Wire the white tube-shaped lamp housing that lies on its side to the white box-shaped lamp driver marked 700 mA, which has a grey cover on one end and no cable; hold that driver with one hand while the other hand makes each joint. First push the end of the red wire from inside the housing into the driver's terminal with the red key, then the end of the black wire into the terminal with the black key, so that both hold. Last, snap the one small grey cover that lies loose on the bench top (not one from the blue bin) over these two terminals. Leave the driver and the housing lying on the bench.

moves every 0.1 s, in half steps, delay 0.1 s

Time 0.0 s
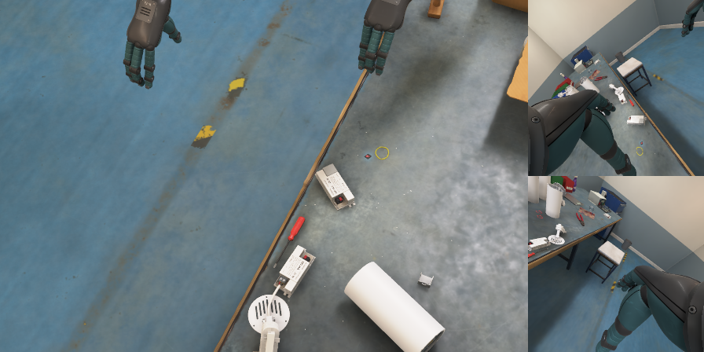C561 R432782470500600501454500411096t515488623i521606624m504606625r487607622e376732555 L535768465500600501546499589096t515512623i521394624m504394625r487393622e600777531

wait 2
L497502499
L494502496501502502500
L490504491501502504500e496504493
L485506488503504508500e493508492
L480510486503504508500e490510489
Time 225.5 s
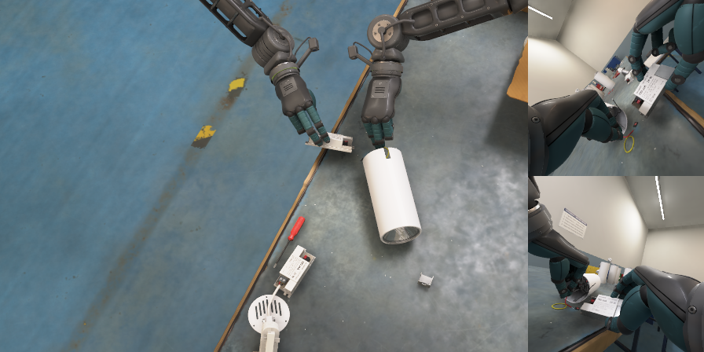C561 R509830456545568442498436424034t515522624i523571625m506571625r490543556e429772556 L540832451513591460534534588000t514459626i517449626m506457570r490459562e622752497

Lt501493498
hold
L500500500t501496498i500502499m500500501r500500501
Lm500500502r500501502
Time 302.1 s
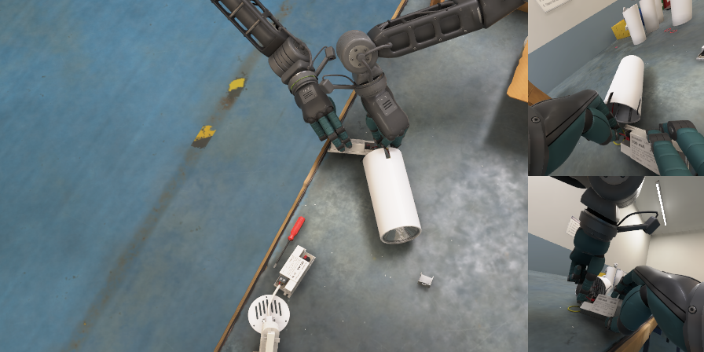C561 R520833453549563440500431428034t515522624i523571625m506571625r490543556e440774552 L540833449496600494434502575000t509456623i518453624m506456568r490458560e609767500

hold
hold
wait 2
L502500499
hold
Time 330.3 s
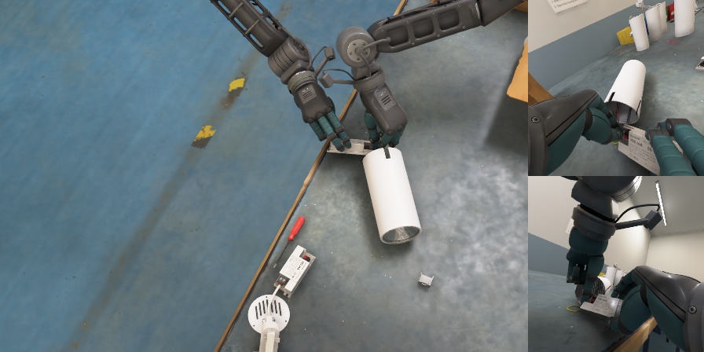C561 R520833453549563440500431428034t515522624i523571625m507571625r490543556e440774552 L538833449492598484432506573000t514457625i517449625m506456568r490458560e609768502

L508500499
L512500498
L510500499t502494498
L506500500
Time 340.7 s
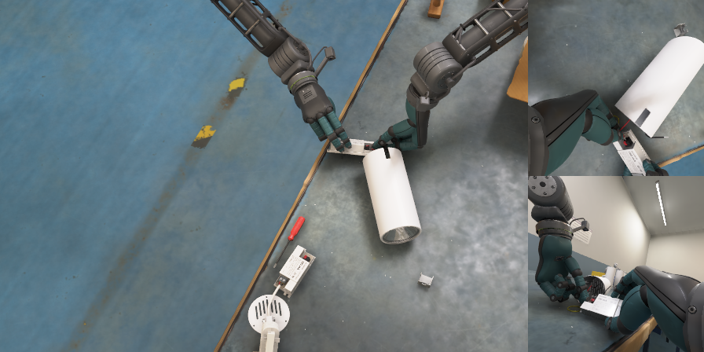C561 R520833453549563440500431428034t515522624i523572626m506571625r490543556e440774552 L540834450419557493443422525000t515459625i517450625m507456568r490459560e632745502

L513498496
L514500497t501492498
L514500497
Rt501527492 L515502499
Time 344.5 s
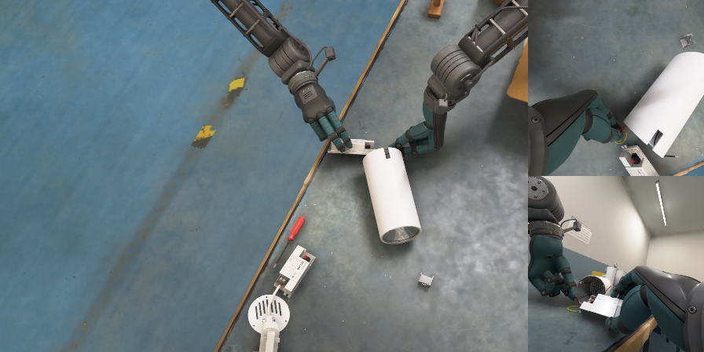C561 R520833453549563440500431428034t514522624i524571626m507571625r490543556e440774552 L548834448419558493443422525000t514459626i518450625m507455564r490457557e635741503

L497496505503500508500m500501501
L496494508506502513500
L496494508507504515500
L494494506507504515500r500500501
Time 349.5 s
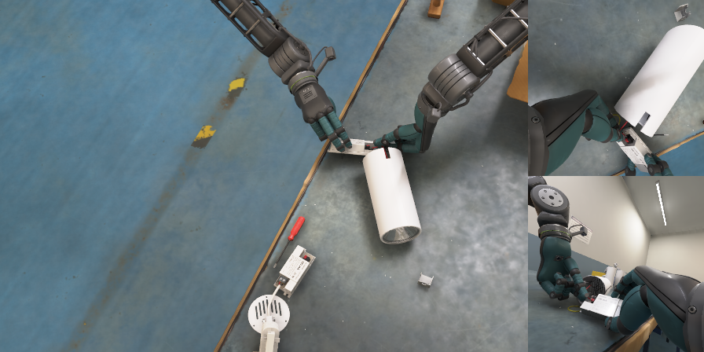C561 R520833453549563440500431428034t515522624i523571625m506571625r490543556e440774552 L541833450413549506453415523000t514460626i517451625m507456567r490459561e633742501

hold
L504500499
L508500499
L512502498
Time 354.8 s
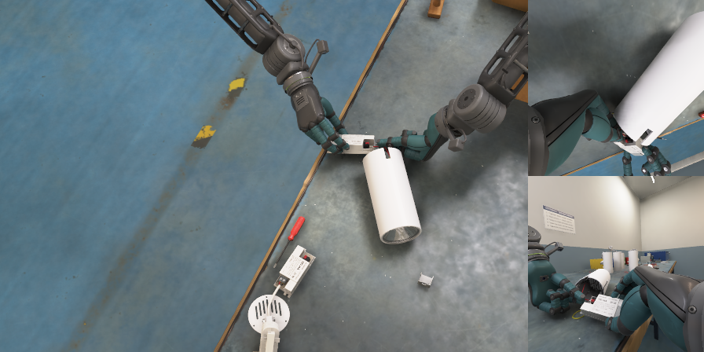C561 R520833454563564457484456411034t514522624i523571625m506571625r490543556e437773553 L542832449405524518476403504000t513460626i517450625m507456568r490459561e630747502

L496502501
hold
hold
hold
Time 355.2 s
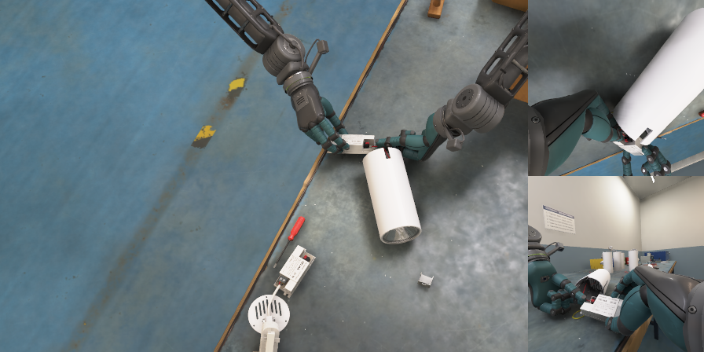C561 R520833454563564457485456411034t514522624i523571625m506571625r490543556e437773553 L541832449405524518476403504000t513460626i517450625m507456568r490459561e630748502

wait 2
L498500501
L496498501
hold
L496500501
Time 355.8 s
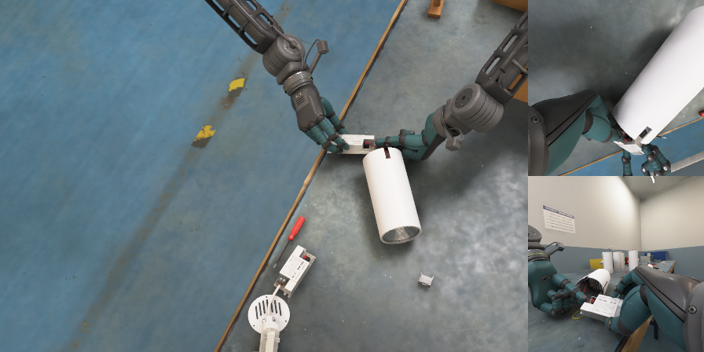C561 R520833454563564457484456411034t514522624i523571625m506571625r490543556e437773553 L541832449405524518476403505000t513460626i517450625m507456568r490459561e630748502

hold
L496500501
hold
hold
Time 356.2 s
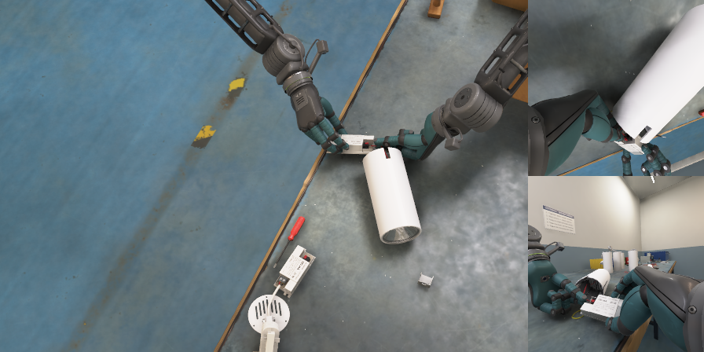C561 R520833454563564457484456411034t514522624i523571625m506571625r490543556e437773553 L541832450405524518476403505000t513460626i517450625m507456568r490459561e630748502

Li501508497
Rt504530491 Lt502488497i501509497r500500499
Lt502487496i502510496m500500499
Lm500500498r500499498
Lt502486496i502512496r500499498
Lm500500498
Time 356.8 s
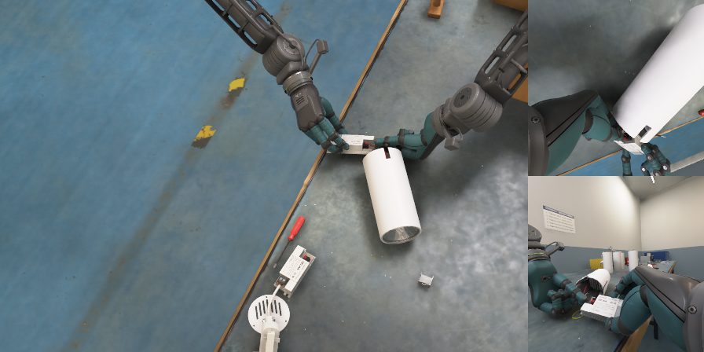C561 R520833454563564457484456411034t514522624i523571625m506571625r490543556e437773553 L541832450405524518476403505000t513458625i517449626m507456567r490458560e630748502

Lt502490498i501509497m500500499
L498500501499500492500t503489497i502511496
L500496500495500479500t502488496i502512496
L500492500492500469500t502487496i502513495
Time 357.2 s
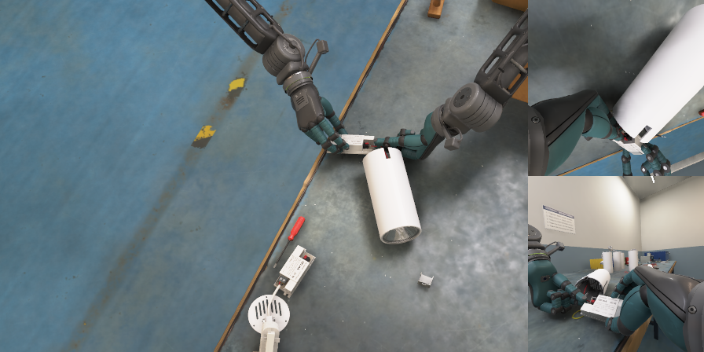C561 R520833454563564457484456411034t514522624i523571625m506571625r490543556e437773553 L541832450406528518473404505000t513458626i517448626m507456565r490458558e630746501

L499490498490500465500t503486496m500500499r500500499
L498492501490500463500t502487496i502511496
L498492501490500463500
L498492501490498463500m500500501
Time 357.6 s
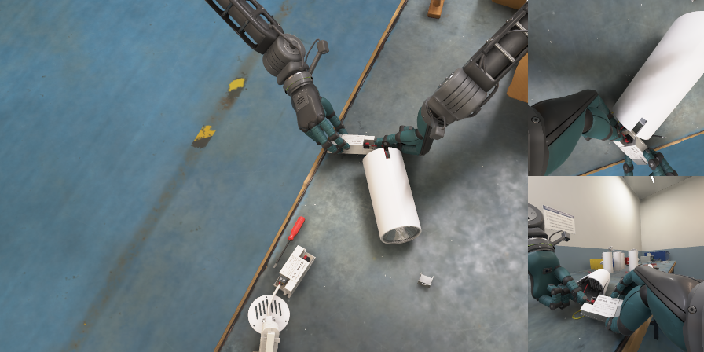C561 R520833454563564457484456411034t514522624i523571625m506571625r490543556e437773553 L541831450415550516451413511000t513459626i517450625m507456564r490458557e630743498

L496492499490498463500r500500501
L496494499490500472500i502511496e484500482
L496496499495500485500
Li501510496m500500499r500500499
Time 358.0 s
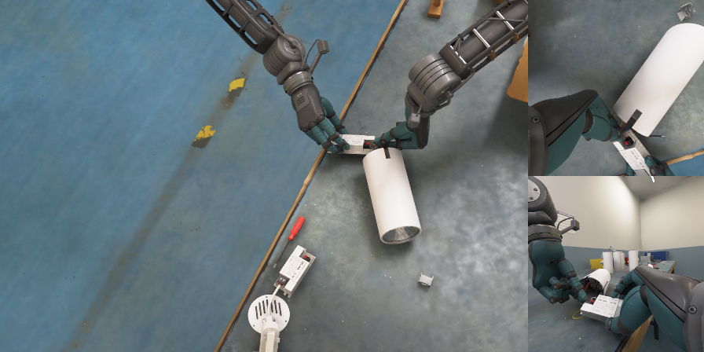C561 R520833454563564457484456411034t514522624i523571625m506571625r490543556e437773553 L541831450428568511434427517000t514459626i517450625m507456565r490458558e627742495

Lt502489497i501507497m499500500r499500500
Lm500500501r500501501
Lm500500502r500501502
hold
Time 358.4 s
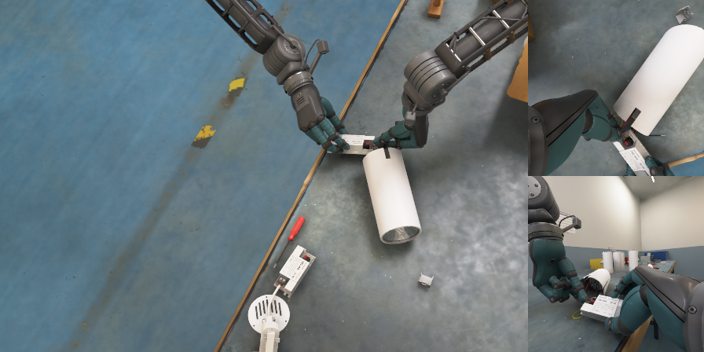C561 R520833454563564457485456411034t514522624i523571625m506571625r490543556e437773553 L541831450428569511433427516000t514460626i517450625m506456565r490458558e627743495

Lm500500502r500500501
Lr500500501
hold
Lt502493498i500503499m500500502r500500502
Lt501501499i498496500m500501504r500501504
Lt501506498i498491500m500500505r500501505
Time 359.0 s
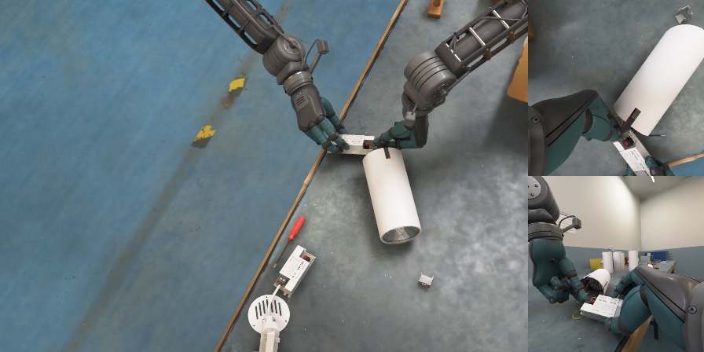C561 R520833454563564457485456411034t514522624i523571625m506571625r490543556e437773553 L541831450428569511433427516000t514460626i518450625m506456569r490459561e627743495

Lt501506498i498489500m500500505r500501504
Lt502506498i499489499
Lt501503500i500495500r500500501
Li500499500
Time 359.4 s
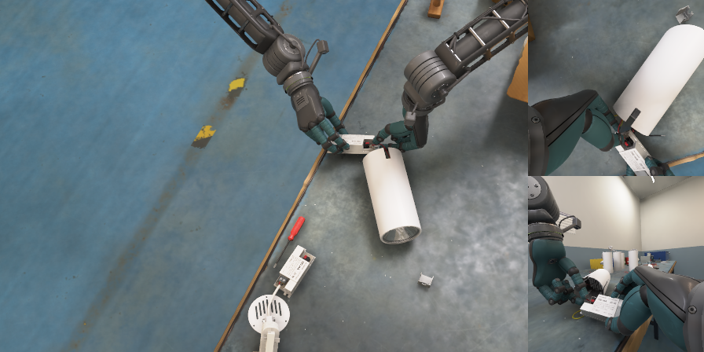C561 R520833454563564457484456411034t514522624i523571625m506571625r490543556e437773553 L541831450428569511433427516003t515466624i516439625m506456574r490460565e627743495

hold
Lt500499500
Rt505530491i499485496m500487495
L501500497
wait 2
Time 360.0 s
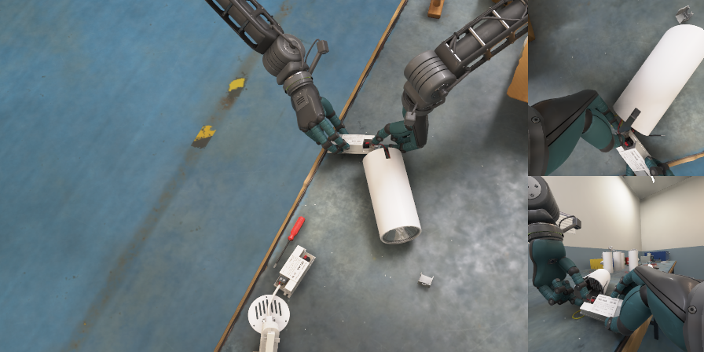C561 R520833454563564457485456411034t515522624i523571625m506570625r490543556e437773553 L541831450428569511433427516003t515466624i516439625m506456575r490460566e627743495

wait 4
Lt500496500i500504500
hold
Lt499496500
Lt500496500i501504500
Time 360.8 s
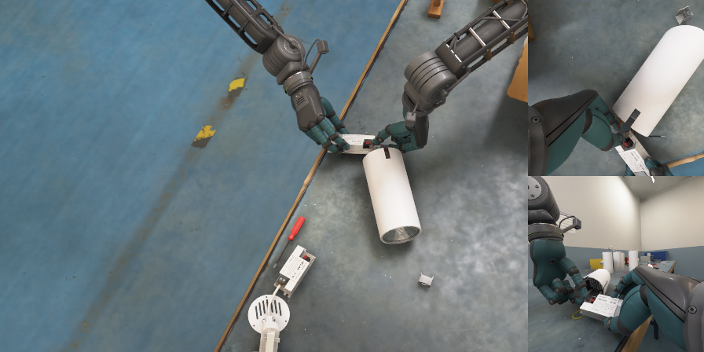C561 R520833454563564457485456411034t516522624i524571625m507570625r490543556e437773553 L541831449428569511433427516000t515463624i516443625m506456575r490460566e627743495

Lt500496500i501504500
Lt500496500
Lt500495500i500505500
Lt500499500
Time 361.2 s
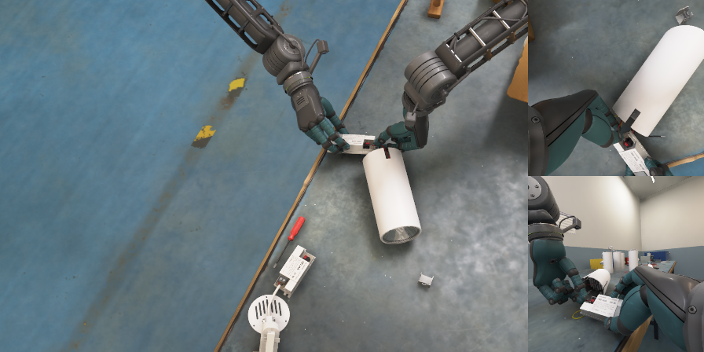C561 R520833454563564457485456411034t516522624i524571625m507570625r490543556e437773553 L541831449428569511433427516000t515460625i517446626m506456575r490460566e627743495

Rt502530491 Li500505499
Lt500497499i500503499
Lt501492498i501506498m500500498r500500499
Lm500500497r500500497
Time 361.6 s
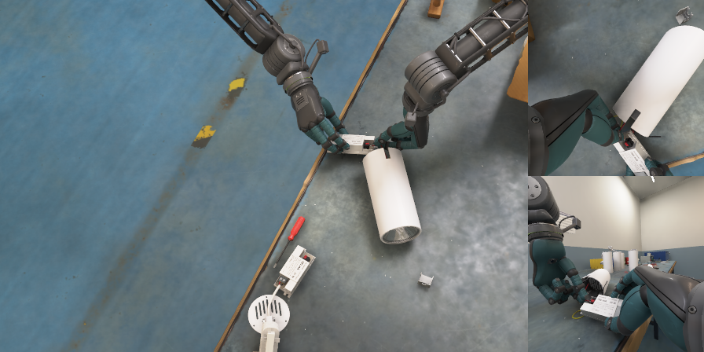C561 R520833454563564457485456411034t515522624i524571625m507570625r490543556e437773553 L541831449428569511433427516000t515461625i517449626m506456575r490460566e627742495

hold
Lt500491498i501506498m500500497r500500497
Lm500500497r500499498
Lm500500497r500499498
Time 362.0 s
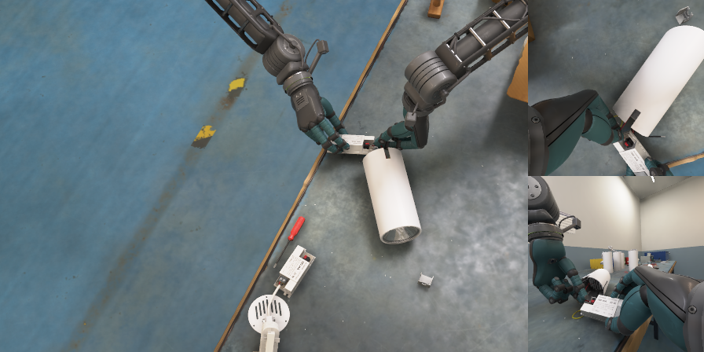C561 R520833454563564457485456411034t514522624i524571625m507571625r490543556e437773553 L541831449428569511433427516000t515461626i517449625m506456571r490460562e627742495

Lt500491497
hold
hold
L478502503
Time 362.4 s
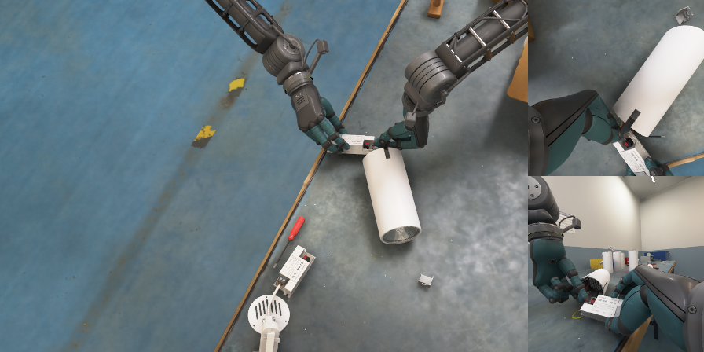C561 R520833454563564457485456411034t514522624i524571625m507571625r490543556e437773553 L541831449428569511433427516000t515460626i517449625m506456569r490459561e627742495

Rt505530491m499487496 L461504505
L478502503
L512500498
L529502499
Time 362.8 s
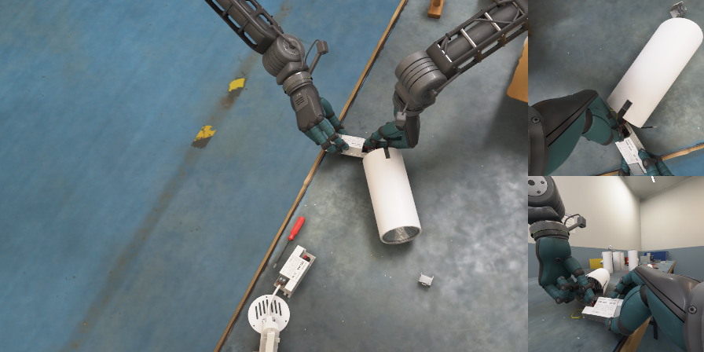C561 R519833454563565457485456411034t515521624i523571625m506570624r490543556e437773553 L537831450428568511433427516000t515461625i517449625m506456569r490459561e625744494

L518502498
L504500501
Lt500490498
L502500499
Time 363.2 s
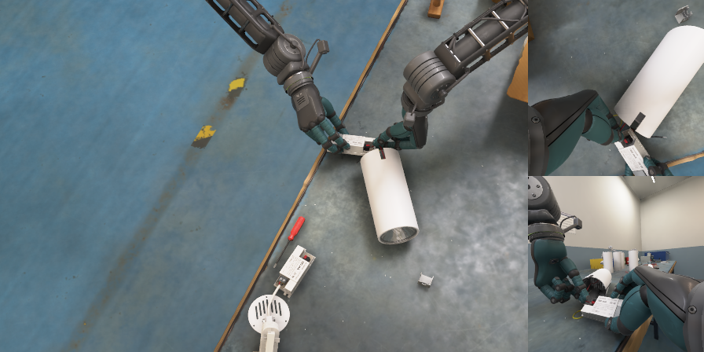C561 R520833454563565457485456411034t515521624i524571625m506570625r490543556e437773553 L540831449428568511433427516000t515461625i517449625m506456569r490459561e627743495

hold
hold
Li501507498
hold
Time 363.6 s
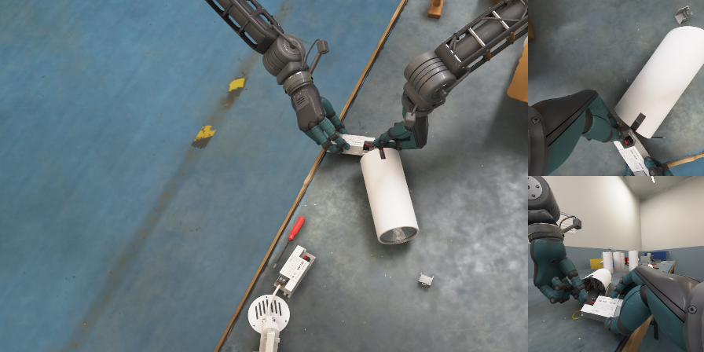C561 R520833454563564457485456411034t515521624i524571625m506570625r490543556e437773553 L541831449428568511433427516000t515460626i517448626m506456569r490459561e627743495

hold
hold
L504500499
L508500499
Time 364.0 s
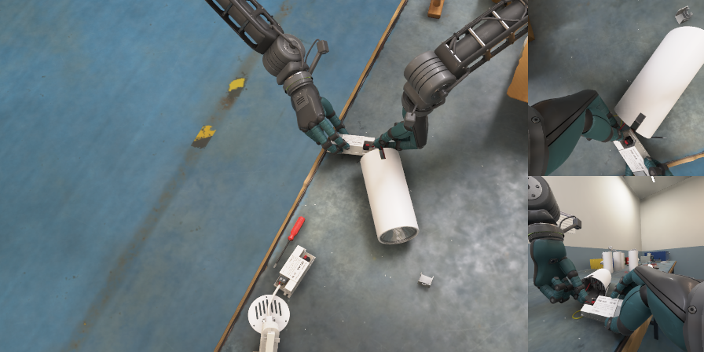C561 R520833454563564457485456411034t515521624i524571625m506570625r490543556e437773553 L541831449428569511433427516000t515459626i516448626m506456569r490459561e627743495

L512502498
L512502498
L513502496
L511500496
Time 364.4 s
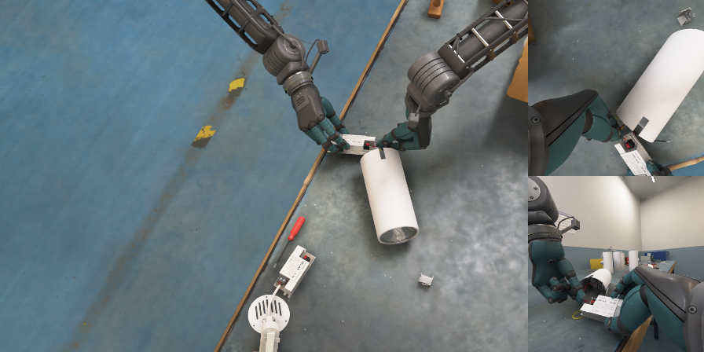C561 R520833454563564457485456411034t515521624i524571625m506570625r490543556e437773553 L543831449428569511433427516000t515459626i516448626m506456569r490459561e628742495

L508500497
Rt503529491m500488496
hold
hold
